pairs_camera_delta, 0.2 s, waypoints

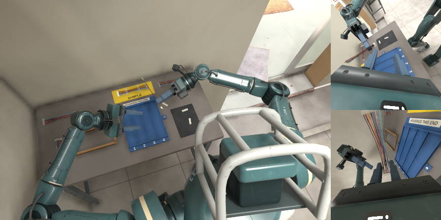R -24 -39 1000, -83 55 7, 13 7 99, 21. L -103 38 904, 76 3 65, -15 98 13, 46. Base. Camera 1812, 1 -46 -89

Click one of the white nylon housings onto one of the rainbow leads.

R: position x=-2 y=-1 z=+4 rotation rx=+19.6 ry=-5.5 rz=-8.8 grip=-21 | L: position x=-9 y=+11 z=-3 rotation rx=-2.9 ry=-6.4 rz=+3.3 | base forward=+0 left=+0 turn_left=+0.0
